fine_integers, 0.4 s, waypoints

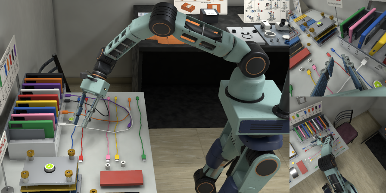R 666 -24 106, 38 59 -72, 85 -53 1, 32. Base. Camera 532 1285 1041, -8 -84 -53, -100 7 4
66558,-2429,10636,-22924,-12730,-9365,3225,0,0,0

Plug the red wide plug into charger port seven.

66530,31,10312,-19734,-16123,-8039,3225,-3,-5,0
